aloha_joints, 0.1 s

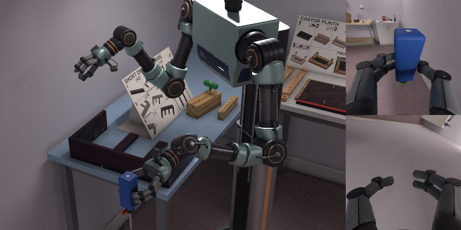R joints 14 1 133 9 -86 -39, 581 -204 426, 87 14 -47, 29 62 73, 36, tips 0 -27 129, 12 26 131, -12 26 131. L joints -1 19 114 -19 -44 128, 616 386 319, 92 32 -24, 33 -94 1, 35, tips 0 30 146, 12 -23 144, -12 -23 145. Torso joints 891. Base. Camera 1022 1486 1270, -38 -77 -51, -90 44 0
[-0.014, 0.331, 1.988, -0.339, -0.776, 2.239, 0.28, 0.000, 0.030, 0.146, 0.012, -0.023, 0.144, -0.012, -0.023, 0.145, 0.247, 0.016, 2.327, 0.156, -1.494, -0.675, 0.28, 0.000, -0.027, 0.129, 0.012, 0.026, 0.131, -0.012, 0.026, 0.131, 0.891, 0.000, 0.000, 0.000]

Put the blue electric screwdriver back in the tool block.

[-0.020, 0.332, 1.999, -0.340, -0.780, 2.241, 0.16, 0.000, -0.011, 0.128, 0.012, 0.009, 0.129, -0.012, 0.010, 0.128, 0.243, 0.023, 2.337, 0.161, -1.496, -0.670, 0.28, 0.000, -0.027, 0.130, 0.012, 0.026, 0.131, -0.012, 0.026, 0.131, 0.891, -0.010, -0.002, -0.030]
